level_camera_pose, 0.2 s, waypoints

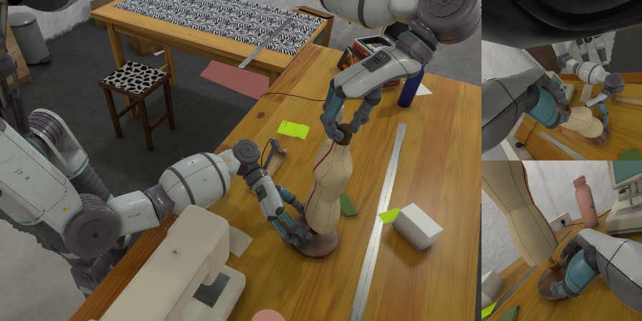R 193 787 559, 81 52 -28, -22 -17 -96, 65, tips 23 16 153, 30 100 154, 6 101 154. L 220 441 547, 0 100 -2, 96 0 27, 16, tips 23 -41 153, 34 -75 154, 9 -80 155. Base. Camera 1602, 2 70 71, 100 -3 0
R548697390581552472478483404065t500500500i500500500m500500500 L555610387500600498596500527016t500500500i500500500m500500500 B500500500

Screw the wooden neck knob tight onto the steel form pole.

R548699390580553472478482404068t489496499m498497500 L555610386500600500599500485001t499482494i498507498m500512495
